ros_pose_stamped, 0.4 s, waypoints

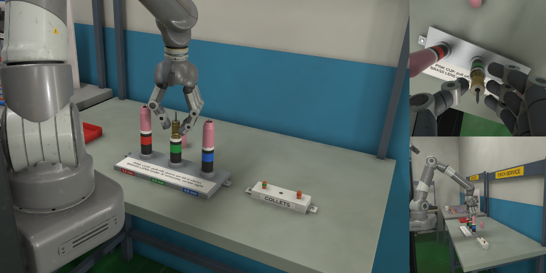R 489 111 148, 0 1 -100, 53 -85 0, 27, tips 0 -26 176, 30 24 178, 0 24 178, -30 23 178. Camera -243 -601 570, 70 58 -41, 65 -76 3
pose: {position: {x: 0.4894, y: 0.1112, z: 0.1476}, orientation: {x: -0.962, y: -0.275, z: -0.001, w: 0.002}}
gripper: {position: 0.0269}
thumb: {thumb_x: 0.0000, thumb_y: -0.0263, thumb_z: 0.1759}
index: {index_x: 0.0303, index_y: 0.0239, index_z: 0.1778}
middle: {middle_x: 0.0000, middle_y: 0.0239, middle_z: 0.1779}
ring: {ring_x: -0.0303, ring_y: 0.0235, ring_z: 0.1782}

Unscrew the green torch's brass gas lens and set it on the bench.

pose: {position: {x: 0.4891, y: 0.1116, z: 0.1474}, orientation: {x: -0.986, y: 0.166, z: 0.002, w: 0.001}}
gripper: {position: 0.0268}
thumb: {thumb_x: 0.0000, thumb_y: -0.0268, thumb_z: 0.1758}
index: {index_x: 0.0303, index_y: 0.0237, index_z: 0.1779}
middle: {middle_x: 0.0000, middle_y: 0.0237, middle_z: 0.1779}
ring: {ring_x: -0.0303, ring_y: 0.0233, ring_z: 0.1781}
